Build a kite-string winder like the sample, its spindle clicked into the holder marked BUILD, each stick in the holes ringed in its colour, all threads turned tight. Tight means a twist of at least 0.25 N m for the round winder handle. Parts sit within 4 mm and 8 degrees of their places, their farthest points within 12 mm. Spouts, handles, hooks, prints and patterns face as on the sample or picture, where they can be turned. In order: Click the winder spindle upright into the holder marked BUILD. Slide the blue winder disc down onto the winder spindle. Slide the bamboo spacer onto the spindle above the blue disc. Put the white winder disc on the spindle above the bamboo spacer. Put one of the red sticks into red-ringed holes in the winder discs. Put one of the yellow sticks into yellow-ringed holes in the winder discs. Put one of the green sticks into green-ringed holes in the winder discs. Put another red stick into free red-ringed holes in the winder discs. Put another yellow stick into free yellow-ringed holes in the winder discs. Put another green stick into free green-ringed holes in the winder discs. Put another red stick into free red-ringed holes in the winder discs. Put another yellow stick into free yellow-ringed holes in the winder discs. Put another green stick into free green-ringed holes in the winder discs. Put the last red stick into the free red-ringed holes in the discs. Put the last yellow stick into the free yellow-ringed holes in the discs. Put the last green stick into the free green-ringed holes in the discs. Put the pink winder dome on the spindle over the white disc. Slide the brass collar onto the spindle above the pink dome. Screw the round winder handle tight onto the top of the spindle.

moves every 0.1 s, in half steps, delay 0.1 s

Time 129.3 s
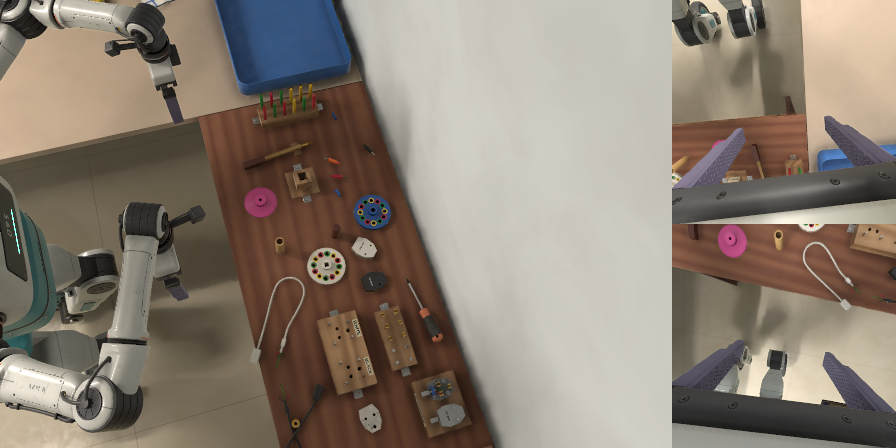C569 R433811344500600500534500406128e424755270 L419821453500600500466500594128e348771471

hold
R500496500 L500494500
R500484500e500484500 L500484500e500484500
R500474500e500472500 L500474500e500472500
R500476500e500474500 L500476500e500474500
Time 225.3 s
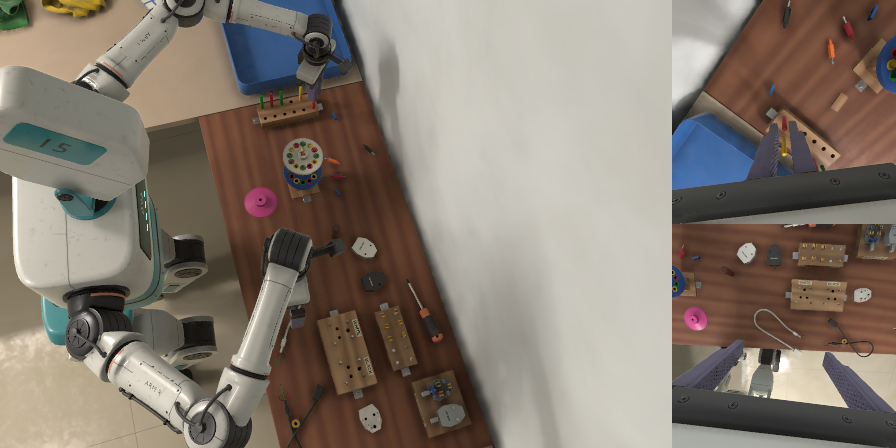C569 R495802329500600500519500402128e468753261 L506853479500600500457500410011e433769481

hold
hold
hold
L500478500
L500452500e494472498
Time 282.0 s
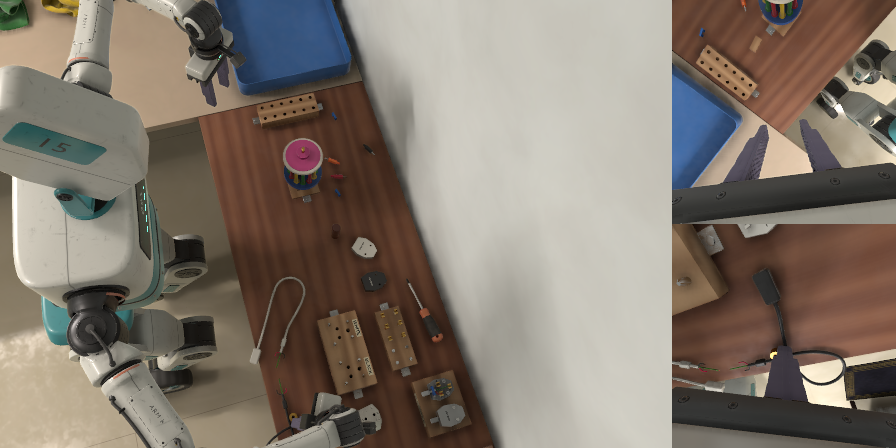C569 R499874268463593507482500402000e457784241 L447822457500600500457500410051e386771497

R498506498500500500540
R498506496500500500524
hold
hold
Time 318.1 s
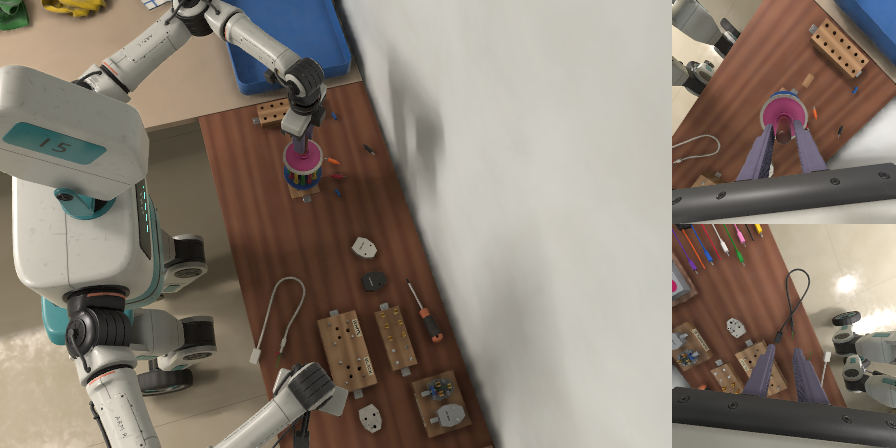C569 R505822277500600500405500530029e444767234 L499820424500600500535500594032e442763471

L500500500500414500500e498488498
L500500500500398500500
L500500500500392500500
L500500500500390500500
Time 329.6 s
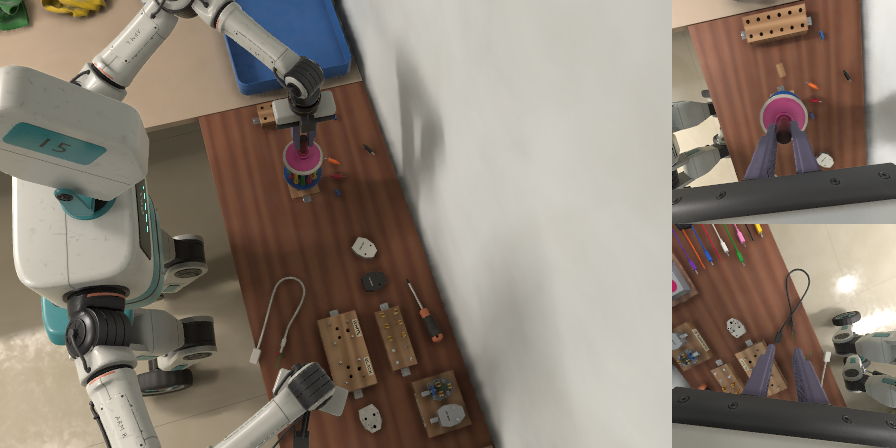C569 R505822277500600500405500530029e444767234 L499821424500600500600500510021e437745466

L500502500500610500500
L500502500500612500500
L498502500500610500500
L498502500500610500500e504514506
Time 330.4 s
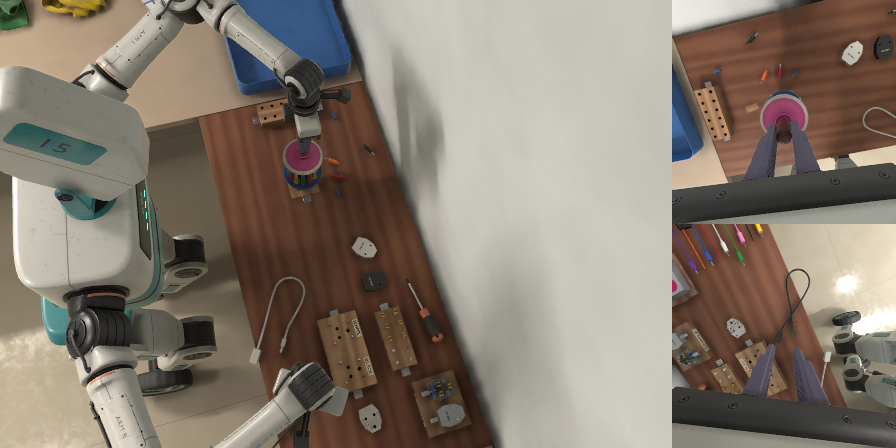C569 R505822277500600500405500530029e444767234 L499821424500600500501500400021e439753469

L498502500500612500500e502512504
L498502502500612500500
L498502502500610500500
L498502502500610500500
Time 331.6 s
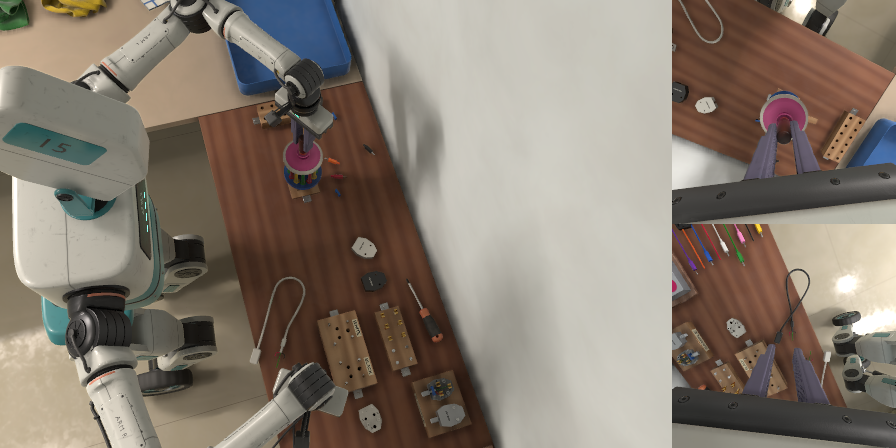C569 R505822277500600500405500530029e444767234 L499821424500600500439500579021e441761471

L500500502500612500500
L500500500500610500500
L500500500500608500500e502506500
L500500500500584500500
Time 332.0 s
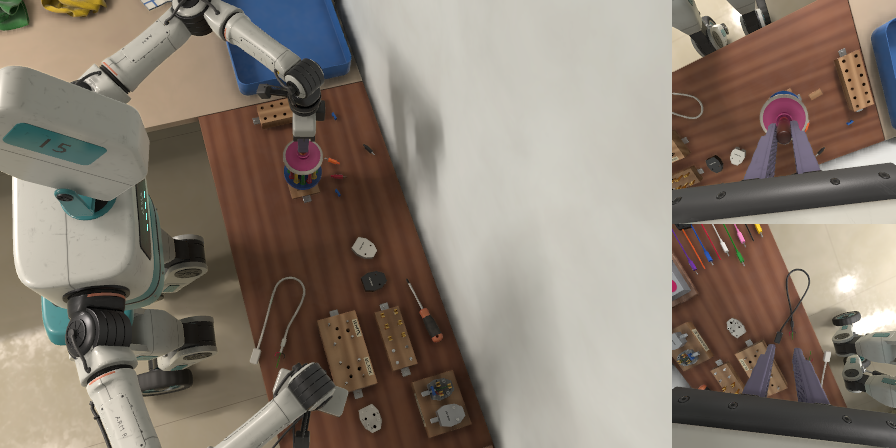C569 R505822277500600501405500530029e444767234 L499821424500600500507500600021e441763471

L500500500500542500500
hold
hold
L500500500500500500510
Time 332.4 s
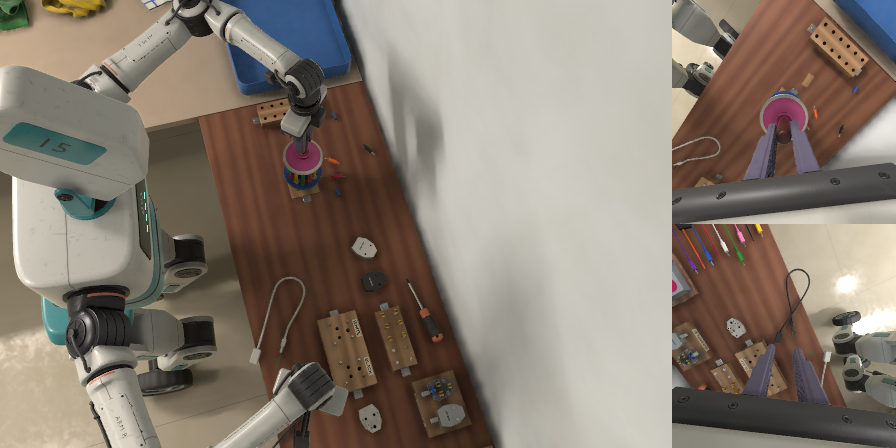C569 R505822277500600500405500530029e444767234 L499821424500600500545500590022e442764471

hold
hold
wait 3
L500500500500496500500
L500500500500476500500
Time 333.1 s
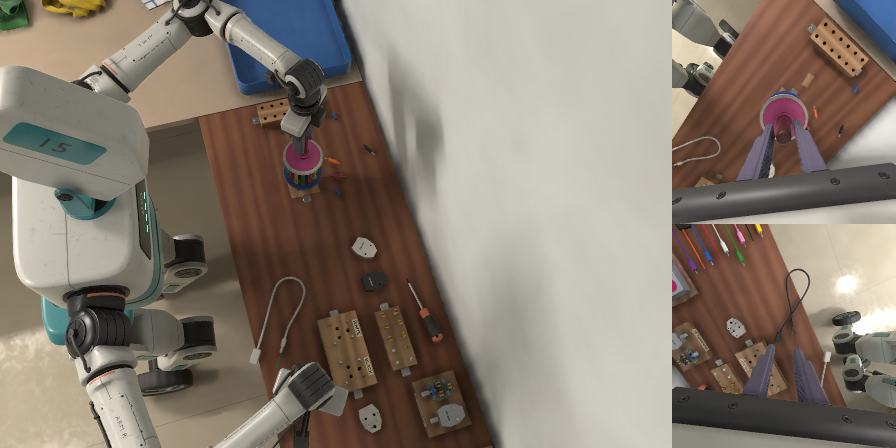C569 R505822277500600500405500530029e444767234 L499821424500600500545500590032e442764471

L500500500500450500500
L500500500500422500500
L500500500500400500500e496488500
L500500500500392500500
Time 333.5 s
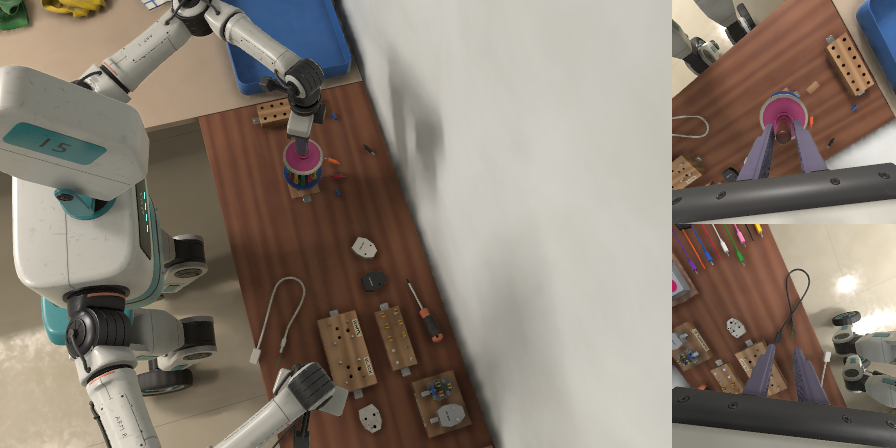C569 R505822277500600500405500530029e444767234 L499821424500600500501500600032e441763471

L500500498500390500500
L500500500500390500500
L500500500500388500500e496484498
L500500500500388500500
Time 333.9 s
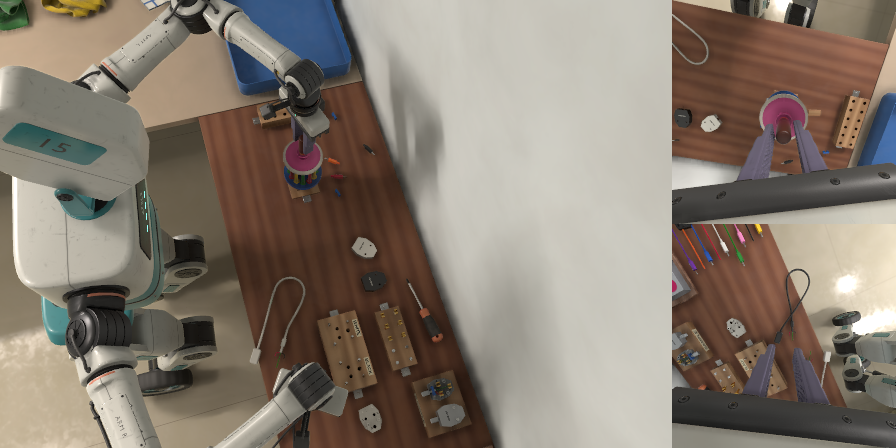C569 R505822277500600500405500530029e444767234 L499821424500600500434500575032e441761471

L500500498500390500500
L500500500500390500500
L500500500500388500500
L500500500500388500500e496486498
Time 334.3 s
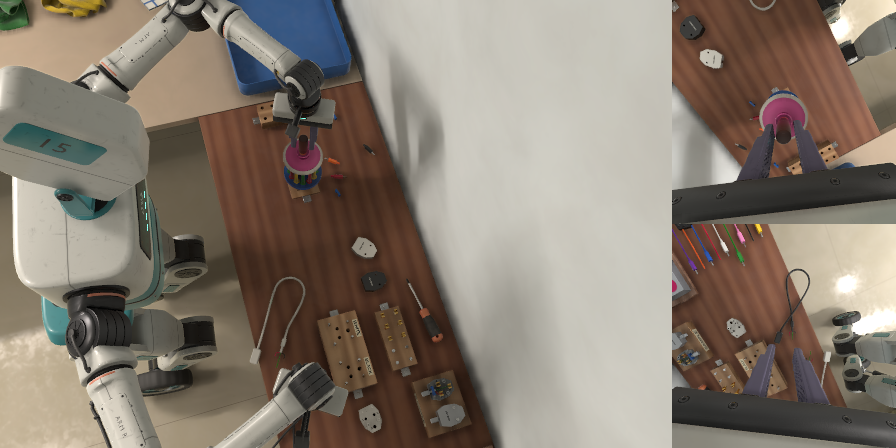C569 R505822277500600500405500530029e444767234 L499821424500600500400500502032e441759470

L500500500500390500500
L500498500500390500500
L500500500500390500500e494482498
L500500500500390500500
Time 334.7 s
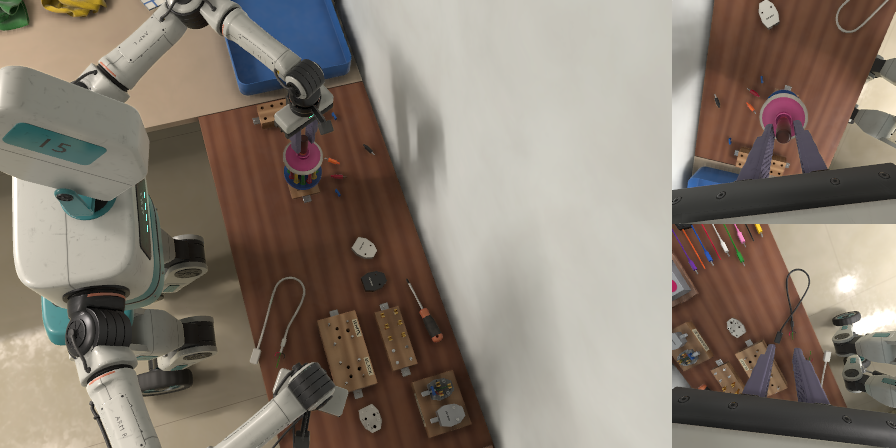C569 R505822277500600500405500530029e444767234 L499821424500600500431500427032e440756470

L500500500500388500500
L500500500500388500500
L500500500500390500500e494482494
L500500500500390500500
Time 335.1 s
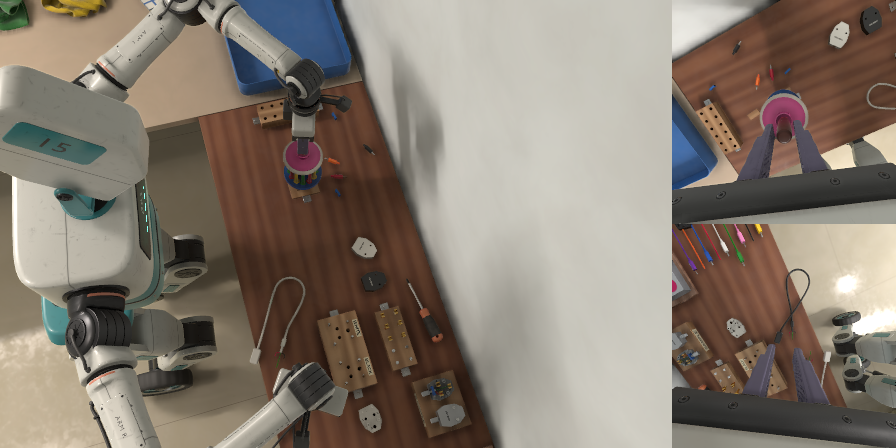C569 R505822277500600500405500530029e444767234 L499821424500600500508500400032e439753469

L500498500502390500500
L500500500500390500500
L502500500500392500500
L500500500500410500500
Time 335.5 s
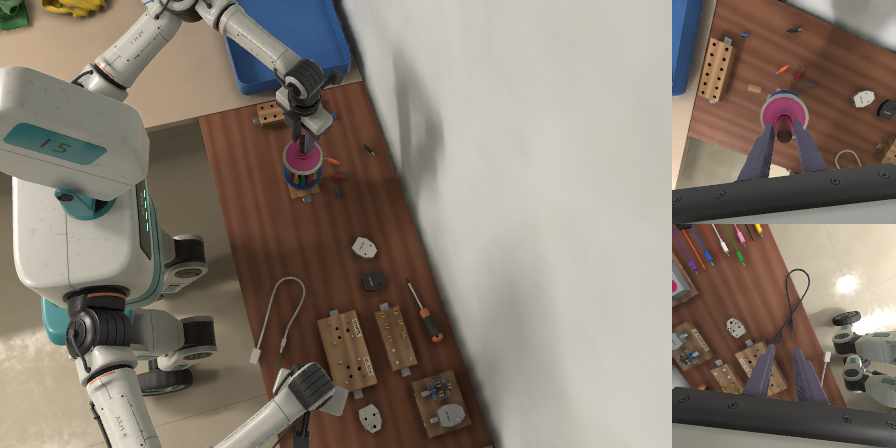C569 R505822277500600500405500530029e444767234 L499821424500600500579500439032e438749468

L500500500500436500500e496482492
L500500500500466500500
hold
hold
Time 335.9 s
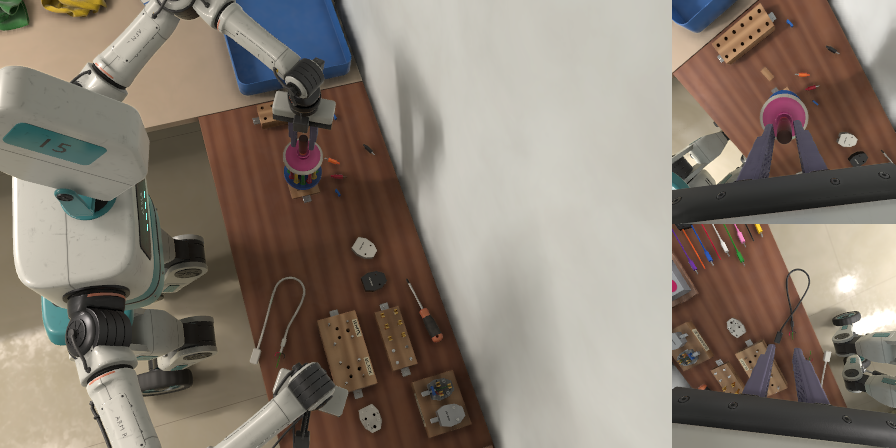C569 R505822277500600500405500530029e444767234 L499821424500600500599500484032e437746466

L500500500500500500469
hold
hold
hold
hold
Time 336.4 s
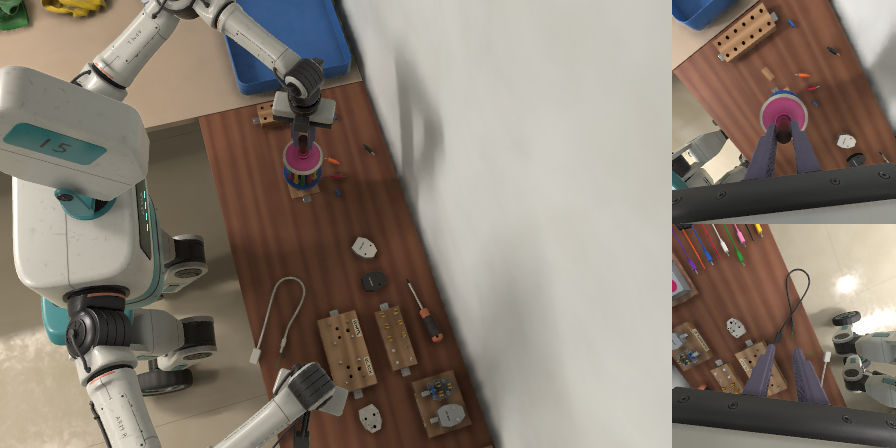C569 R505822277500600500405500530029e444767234 L499821424500600500599500485022e437746466

hold
L500500500500504500500
L500502500500518500500
L500502500500534500500
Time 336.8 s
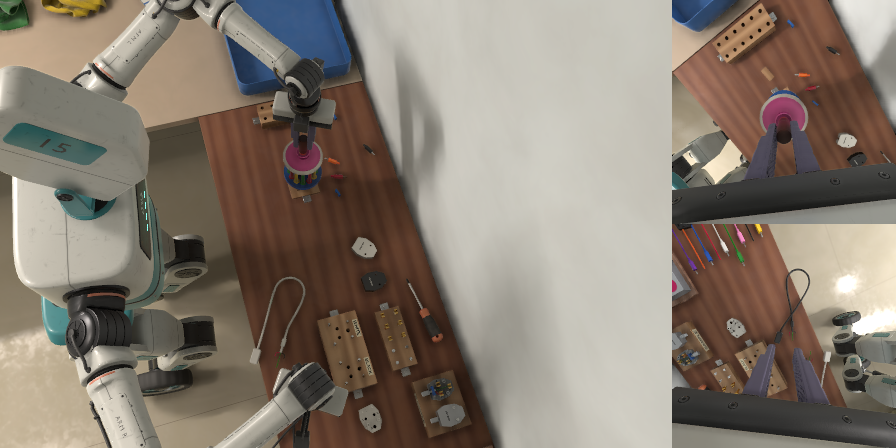C569 R505822277500600500405500530029e444767234 L499821424500600500598500479021e438746466

L500502500500554500500
L500502500500572500500
L500502500500592500500
L500502502500604500500
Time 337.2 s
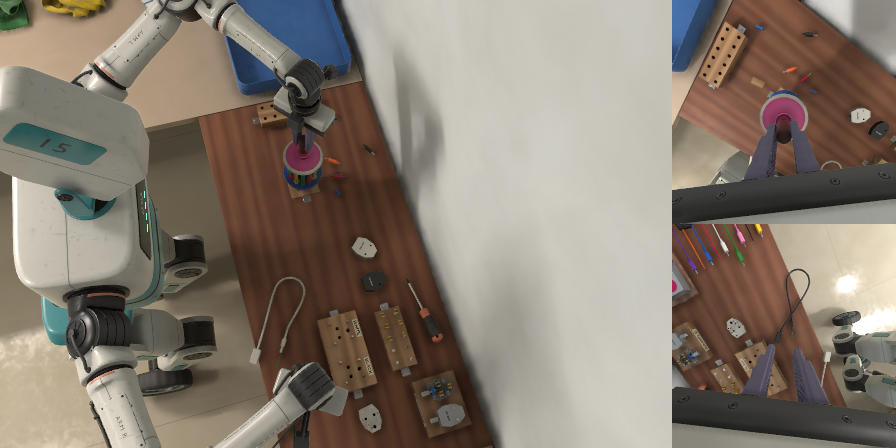C569 R505822277500600500405500530029e444767234 L499821424500600500580500441021e438748467

L498502502500610500500
L498502500500612500500e502514506
L500502500500612500500
L500502500500610500500
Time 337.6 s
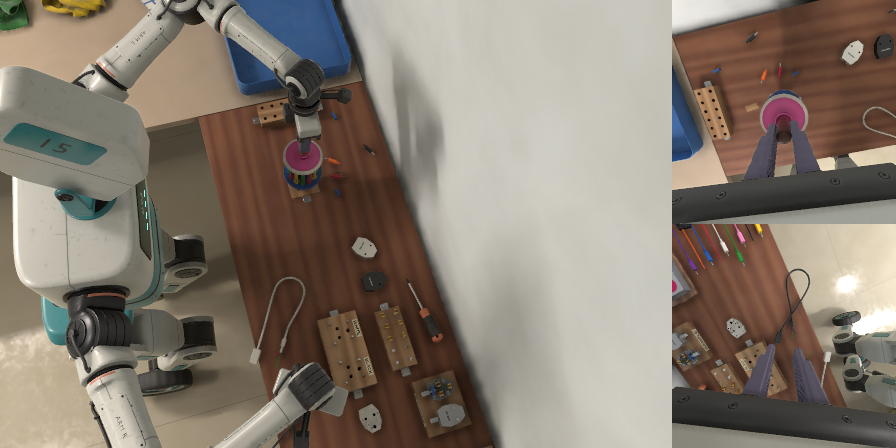C569 R505822277500600500405500530029e444767234 L499821424500600500512500401021e439752469

L500502500500600500500
L498502500500584500500
L498502500500552500500
L498502502500524500500
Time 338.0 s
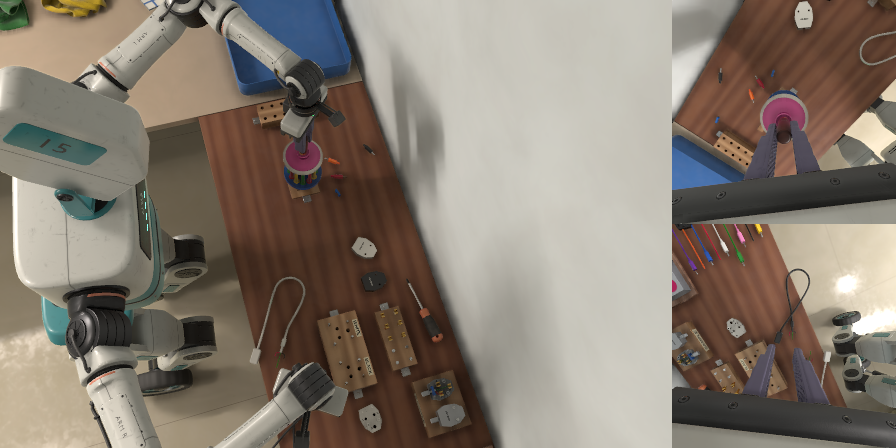C569 R505822277500600500405500530029e444767234 L499821424500600500449500414022e440755470

hold
L500502500
L500502500500504500519
hold
L500496500
L500478500e496484496
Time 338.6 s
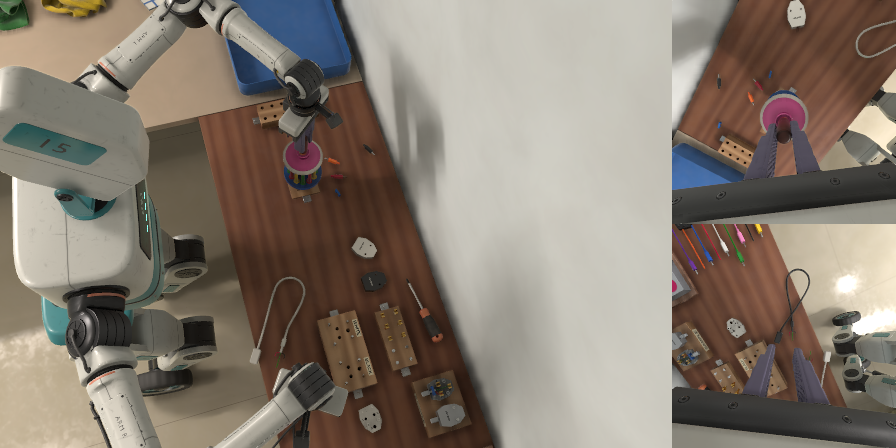C569 R505822277500600500405500530029e444767234 L499821424500600500447500415021e440755470

L498454500
L498424500
L492410504
L461426512
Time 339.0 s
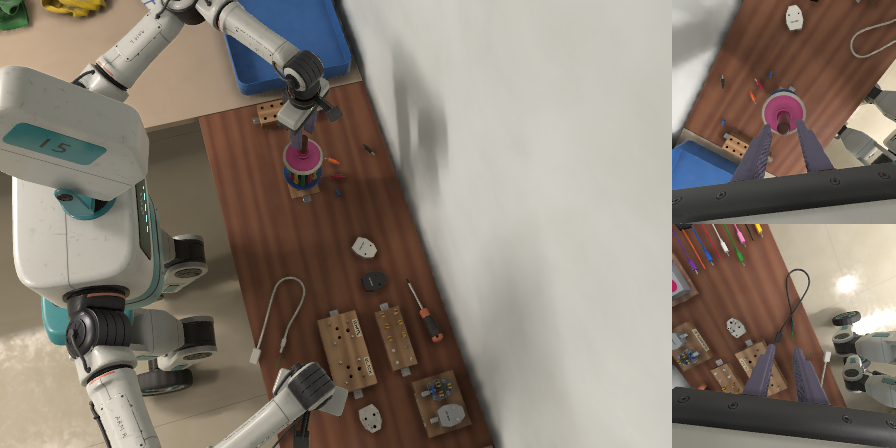C569 R505822277500600500405500530029e444767234 L499812424500600500445500416040e439751469

L427456524
L404482535
L396498536e422506562
L392504534e419512558
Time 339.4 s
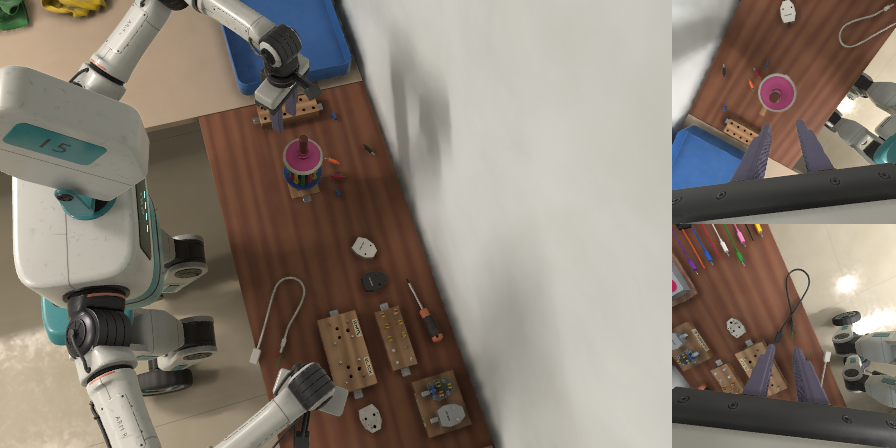C569 R505822277500600501405500530029e444767234 L483800430501600500445501416040e424748479

L392504534e419520554
L396506534e421528548
L404506533e424528540
L425504524
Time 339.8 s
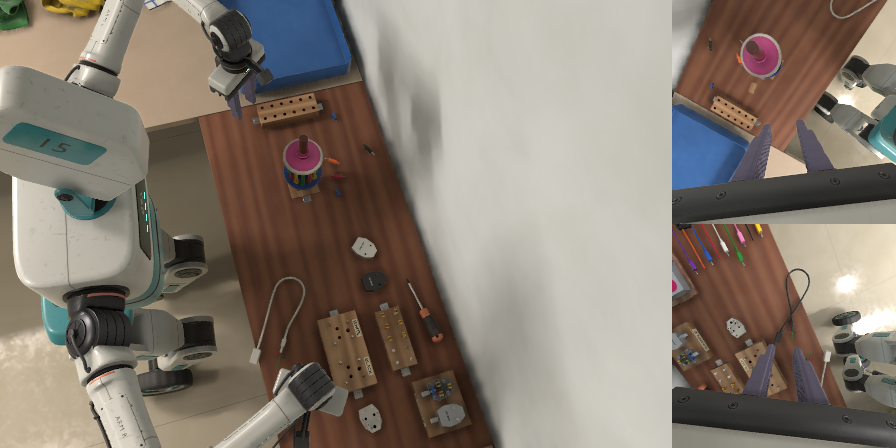C569 R505822277500600501405500530029e444767234 L460801437501600500445501416040e406753490

L447502517
L473502509
hold
hold
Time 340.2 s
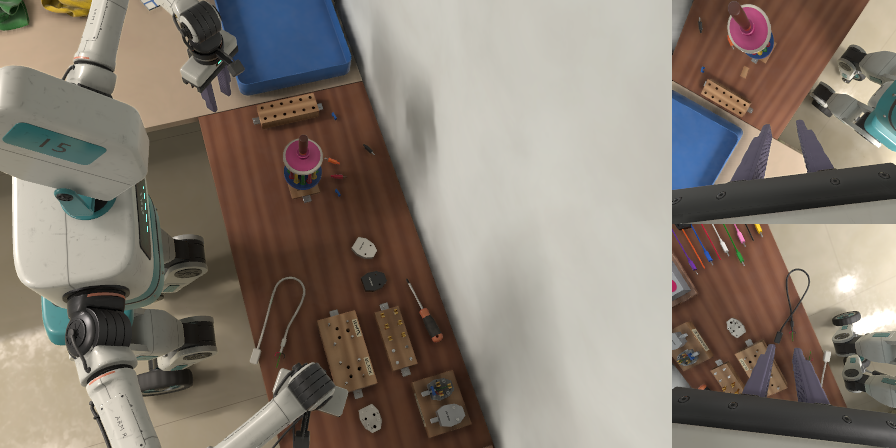C569 R505822277500600501405500530029e444767234 L450802440501600500445500416040e400756492

hold
hold
hold
hold
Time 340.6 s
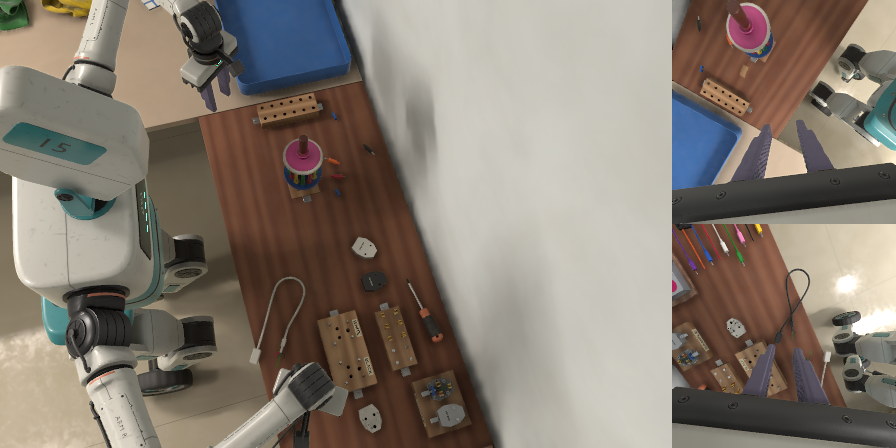C569 R505822277500600500405500530029e444767234 L450802440500600500445500416040e401756492

hold
hold
hold
hold
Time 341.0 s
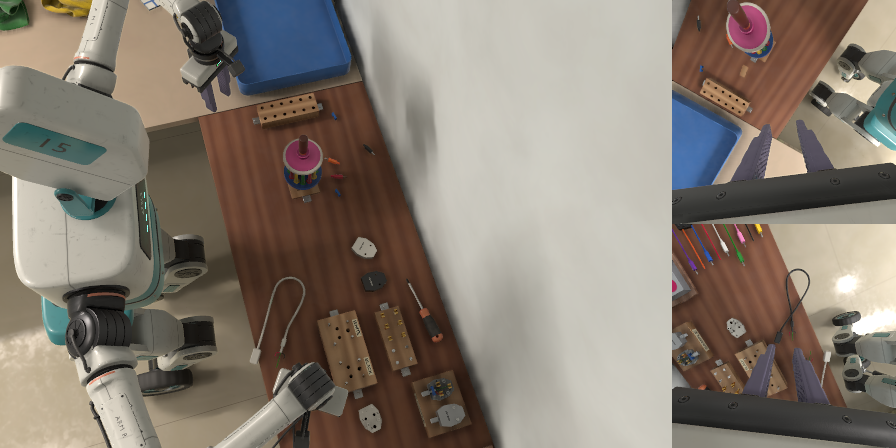C569 R505822277500600500405500530029e444767234 L450802440500600500445500416040e401756492

hold
hold
hold
hold
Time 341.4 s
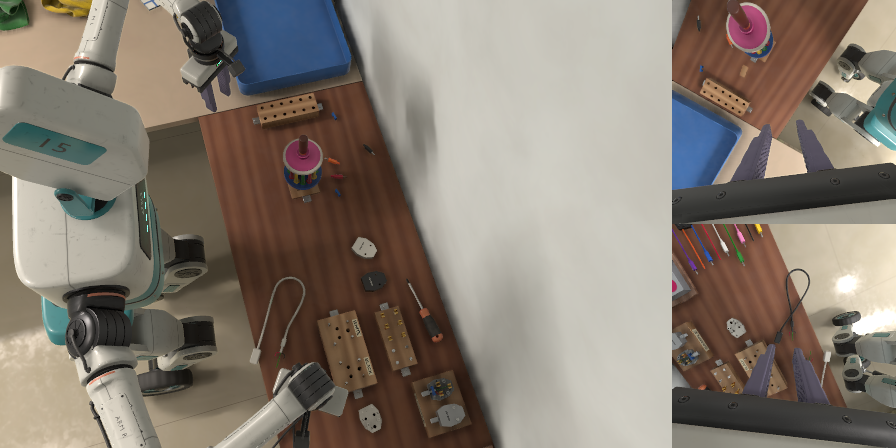C569 R505822277500600500405500530029e444767234 L451802440500600500445500416040e401756492

done
